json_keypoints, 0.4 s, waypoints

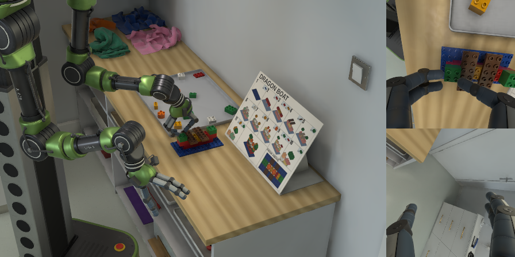R 560 -268 974, 75 -7 -66, 66 -5 75, 126, tips 0 -75 146, 12 74 147, -12 74 147. L 396 269 836, 0 0 -100, 71 70 0, 23, tips 0 20 128, 12 -20 130, -12 -20 130. Base. Camera 1056 -1452 2106, -28 78 -56, 94 33 0
{"right": {"points": [470.2, -260.3, 1053.2, 511.6, -264.5, 919.0, 608.0, -272.1, 1028.5], "thumb": [0.0, -74.9, 145.6], "index": [11.5, 73.7, 146.7], "middle": [-11.5, 73.7, 146.7]}, "left": {"points": [395.9, 269.6, 955.9, 411.4, 284.4, 835.9, 380.8, 254.4, 835.9], "thumb": [0.0, 20.0, 128.0], "index": [11.5, -19.7, 129.7], "middle": [-11.5, -20.1, 130.1]}, "base": [0.0, 0.0, 0.000]}

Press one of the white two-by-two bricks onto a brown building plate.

{"right": {"points": [470.5, -260.0, 1052.8, 511.9, -264.3, 918.6, 608.3, -271.7, 1028.1], "index": [11.5, 73.6, 146.8], "middle": [-11.5, 73.6, 146.7]}, "left": {"points": [379.1, 318.1, 987.1, 392.7, 336.6, 867.1, 365.9, 299.4, 867.1], "thumb": [0.0, 22.0, 129.0], "index": [11.5, -21.3, 130.8]}, "base": [0.0, -0.1, -0.001]}
